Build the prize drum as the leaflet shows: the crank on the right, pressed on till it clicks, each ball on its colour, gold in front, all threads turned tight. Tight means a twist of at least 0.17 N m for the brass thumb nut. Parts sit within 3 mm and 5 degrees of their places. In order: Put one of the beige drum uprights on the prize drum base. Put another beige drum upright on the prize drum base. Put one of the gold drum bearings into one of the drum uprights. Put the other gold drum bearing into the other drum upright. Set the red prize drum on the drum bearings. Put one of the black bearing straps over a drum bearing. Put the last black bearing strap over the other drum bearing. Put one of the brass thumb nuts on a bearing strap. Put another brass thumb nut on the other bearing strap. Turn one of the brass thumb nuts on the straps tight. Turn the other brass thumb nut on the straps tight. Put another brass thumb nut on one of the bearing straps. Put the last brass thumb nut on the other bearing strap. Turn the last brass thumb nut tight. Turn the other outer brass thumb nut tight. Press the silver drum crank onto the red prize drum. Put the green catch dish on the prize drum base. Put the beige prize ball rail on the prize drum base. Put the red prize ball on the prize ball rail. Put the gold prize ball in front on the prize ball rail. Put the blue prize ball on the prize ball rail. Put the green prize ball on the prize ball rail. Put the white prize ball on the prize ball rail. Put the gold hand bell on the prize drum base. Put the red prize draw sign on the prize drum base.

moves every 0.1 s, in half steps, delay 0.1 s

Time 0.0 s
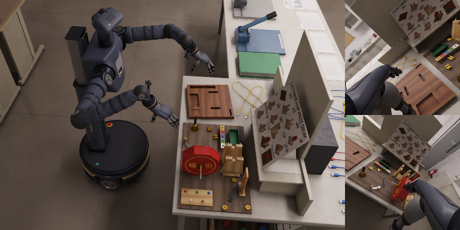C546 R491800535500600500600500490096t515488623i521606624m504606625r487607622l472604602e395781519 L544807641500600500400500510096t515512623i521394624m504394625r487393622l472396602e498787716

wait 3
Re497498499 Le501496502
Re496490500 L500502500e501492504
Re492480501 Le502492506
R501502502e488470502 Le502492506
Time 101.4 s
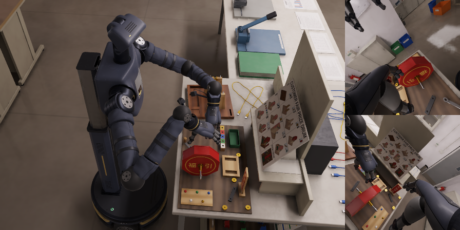C546 R535776486500600500598500519096t515488623i521606624m504606625r487607622l472604602e463771434 L547818535499600501503499600080t515501624i523406625m506405625r490460566l479461559e523793631

L470508407499502498500
L472514419e498494437
L477518444e501488463
L484516468497500499500e505486485
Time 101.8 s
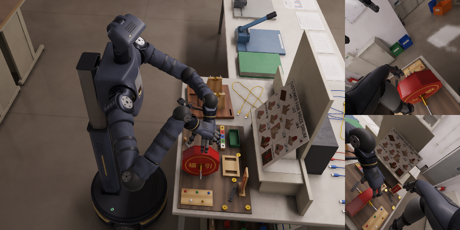C546 R534776486500600500598500519096t515488623i521606624m504606625r487607622l472604602e463772434 L540820515500600501504499600080t515501624i523406625m506405625r490460566l479461559e524792614

L493510486e503492497
hold
hold
hold
L499508503
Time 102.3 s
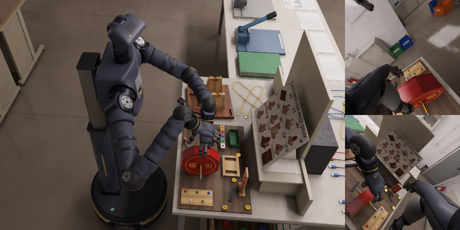C546 R535776486500600500598500519096t515488623i521606624m504606625r487607622l472604602e463772434 L539822512500600500504500600080t515501624i523406625m506405625r490460566l479461559e524790612

L499516503500498500500
L501524504
L501530504
L499532503
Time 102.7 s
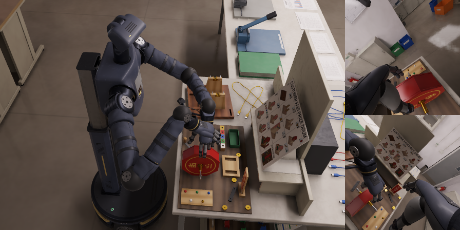C546 R535776486500600500598500519096t515488623i521606624m504606625r487607622l472604602e463772434 L539825513500600500503500600080t515501624i523406625m506405625r490460566l479461559e523791612

L501528502499498498500
L501518502
L501510502
L500504500
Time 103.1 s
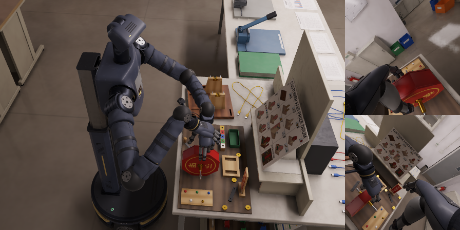C546 R535776486500600500598500519096t515488623i521606624m504606625r487607622l472604602e463772434 L539831513501600500502500600080t515501624i523406625m506405625r490460566l479461559e522794613

hold
hold
hold
Lt500494500i500506500m500505500
hold
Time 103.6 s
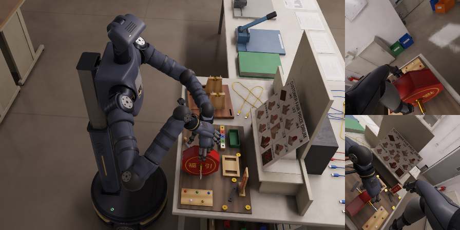C546 R535776486500600500598500519096t515488623i521606624m504606625r487607622l472604602e463772434 L539832513501600500502500600080t515501624i523406625m506406625r490460566l479461559e522795613

Lt500494500i500506500m500505500
Lt500495500i500506500m500505500
Lt500495500i500506500m500505500
Lt500495500i500506500m500505500
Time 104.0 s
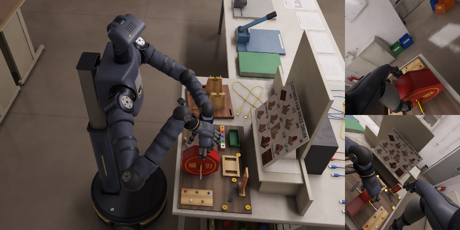C546 R535776486500600500598500519096t515488623i521606624m504606625r487607622l472604602e463772434 L539832513501600500502500600065t515493624i523415625m506413625r490460566l479461559e522795613

Lt500495500i500505500m500505500
Lt500495500i500505500m500505500
Lt500496500i501500500m500505500
Lt500501500i500499500m500505500
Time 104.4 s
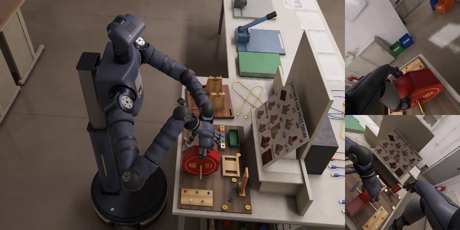C546 R535776486500600500598500519096t515488623i521606624m504606625r487607622l472604602e463772434 L539832513501600500502500600054t515488624i524419625m506419625r490460566l479461559e522795613

Lt501492500i500504500m500503500
Lt502474496i499514499m500511498r500500498l500499498
Lt504458487i498522496m500519494r500500497l501500497
Lt504455485i498524495m499522493l501500497
Lt504454483i498526494m499525492r500500497l501499497
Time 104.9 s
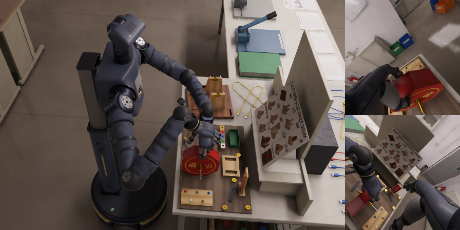C546 R535776486500600500598500519096t515488623i521606624m504606625r487607622l472604602e463772434 L539832513501600500502500600050t515485624i524420625m507420625r490460563l479461557e522795613

Lt504455484r500500497l500500498
Ll500500498
Lr500500497l500500498
hold
L500496500r500499497l500499498
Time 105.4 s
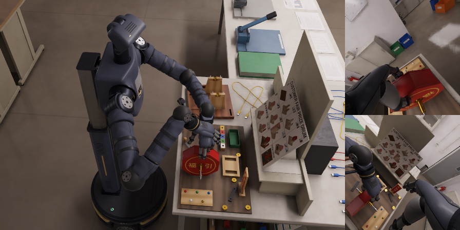C546 R535776486500600500598500519096t515488623i521606624m504606625r487607622l472604602e463772434 L539832513501600500502500600049t515484625i524420625m506420625r490460560l479460554e522795613

L500492500
L500476504
L500454513t505454483r499499499l500499499
L505442530
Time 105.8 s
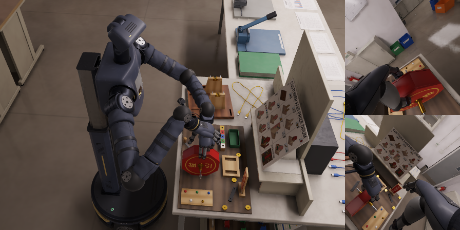C546 R535776486500600500598500519096t515488623i521606624m504606625r487607622l472604602e463772434 L539830513501600500502500600049t515485625i524421625m506420625r490459557l479460552e522794613

L509436552
L513440576r500499499
L517450592
L520458599501498502500
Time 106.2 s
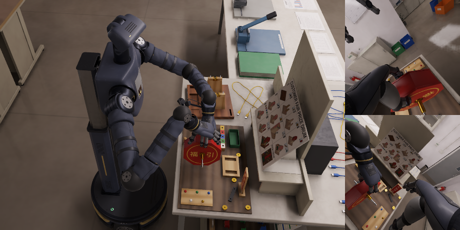C546 R535776486500600500598500519096t515488623i521606624m504606625r487607622l472604602e463772434 L541818524501600500502500600049t515485625i524421625m506420625r490458556l478459551e525790623

L520460599
L518458600500498500500e494480588
L518458600e491478584
L519458602e485480580
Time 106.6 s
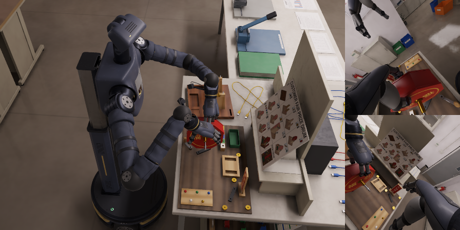C546 R535776486500600500598500519096t515488623i521606624m504606625r487607622l472604602e463772434 L545809546501600500501500600049t515485625i524421625m506420625r490458556l478459551e524787641

L519460602e481480575
L520460599501498502500e478478572
L520458599e476476568
L520458599e473476565
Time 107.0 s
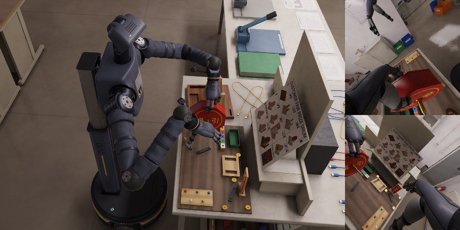C546 R535776486500600500598500519096t515488623i521606624m504606625r487607622l472604602e463772434 L550800571501600499500501600049t515485625i524421625m506420625r490458556l478459551e519782662

L518460600e472476562
L518460600502498499500
L520458599
L520458599500498500500
